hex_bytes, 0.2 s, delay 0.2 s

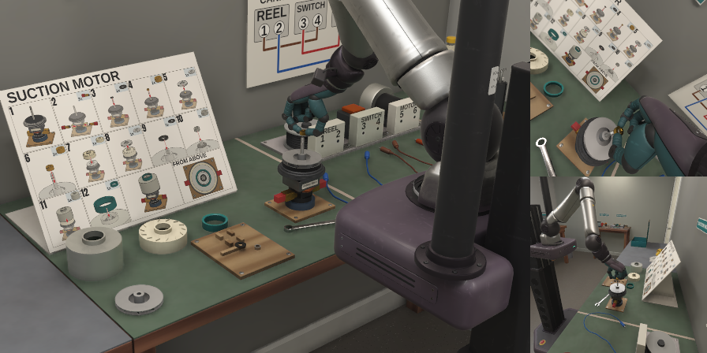R 93 642 1566, -1 100 1, -79 -1 62, 4, tips 18 33 106, 18 60 108, 7 45 65, -10 41 58, -21 41 52. Base. Camera 808, 1 43 90, 100 -2 0

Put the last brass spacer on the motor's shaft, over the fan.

7FE7FC82E7FA807801FE9800800800800800800800800800800800800800800800800800800
